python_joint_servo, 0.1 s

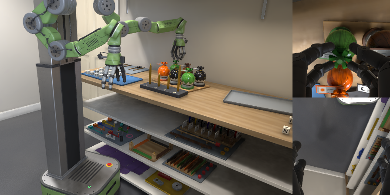R joints -6 -54 85 87 105 165 21, 350 -169 151, 0 0 -100, 0 100 0, 126, tips 18 -74 147, 18 74 147, -18 74 147, -18 -74 147. L joints 48 36 52 10 138 121 -120, 465 629 165, 0 0 -100, 87 -50 0, 22, tips 18 20 146, 18 -19 146, -18 -19 146, -18 19 146. Torso joints 748. Base. Camera 897 -1182 478, -33 89 -33, 93 36 4
right.servo_j([-0.103, -0.934, 1.487, 1.512, 1.829, 2.880, 0.361])
right.gripper.move(0.126)
right.move_thumb(0.018, -0.074, 0.147)
right.move_index(0.018, 0.074, 0.147)
right.move_middle(-0.018, 0.074, 0.147)
right.move_ring(-0.018, -0.074, 0.147)
left.servo_j([0.841, 0.635, 0.904, 0.176, 2.409, 2.120, -2.095])
left.gripper.move(0.022)
left.move_thumb(0.018, 0.020, 0.146)
left.move_index(0.018, -0.019, 0.146)
left.move_middle(-0.018, -0.019, 0.146)
left.move_ring(-0.018, 0.019, 0.146)
torso.move(0.748)
base.move(0.000, 0.000, 0.000)

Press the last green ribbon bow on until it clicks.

left.servo_j([0.841, 0.632, 0.896, 0.183, 2.415, 2.110, -2.089])
left.gripper.move(0.016)
left.move_thumb(0.018, 0.017, 0.146)
left.move_index(0.018, -0.014, 0.145)
left.move_middle(-0.018, -0.014, 0.145)
left.move_ring(-0.018, 0.014, 0.145)
